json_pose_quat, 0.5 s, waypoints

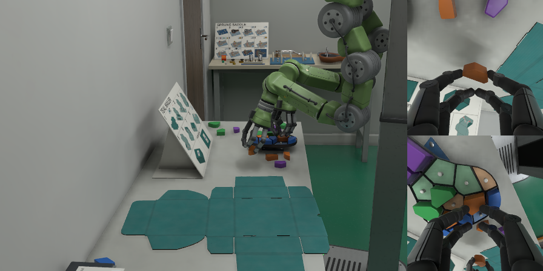R 317 -14 81, 8 20 -98, -94 35 0, 17, tips 18 -17 148, 18 16 147, -18 14 147, -18 -15 147. L 389 192 89, 33 24 -91, -60 80 0, 40, tips 18 28 146, 18 -28 146, -18 -8 141, -18 8 141. Base. Camera -133 1894 769, 36 -87 -34, -93 -37 -3
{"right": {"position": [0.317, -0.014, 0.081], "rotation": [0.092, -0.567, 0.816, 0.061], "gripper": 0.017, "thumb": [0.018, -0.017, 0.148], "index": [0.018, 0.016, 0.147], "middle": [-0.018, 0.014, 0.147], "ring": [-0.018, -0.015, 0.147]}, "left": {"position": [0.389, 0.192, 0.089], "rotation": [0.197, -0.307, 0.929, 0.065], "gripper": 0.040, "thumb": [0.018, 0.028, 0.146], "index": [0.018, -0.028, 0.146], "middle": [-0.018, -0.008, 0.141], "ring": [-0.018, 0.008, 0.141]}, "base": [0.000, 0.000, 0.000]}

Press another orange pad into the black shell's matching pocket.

{"right": {"position": [0.318, -0.014, 0.087], "rotation": [0.095, -0.567, 0.816, 0.066], "gripper": 0.014, "thumb": [0.019, -0.015, 0.147], "index": [0.018, 0.015, 0.147], "middle": [-0.018, 0.015, 0.147], "ring": [-0.018, -0.015, 0.146]}, "left": {"position": [0.389, 0.191, 0.090], "gripper": 0.026, "thumb": [0.018, 0.012, 0.141], "index": [0.018, -0.007, 0.140], "middle": [-0.018, -0.007, 0.141]}}
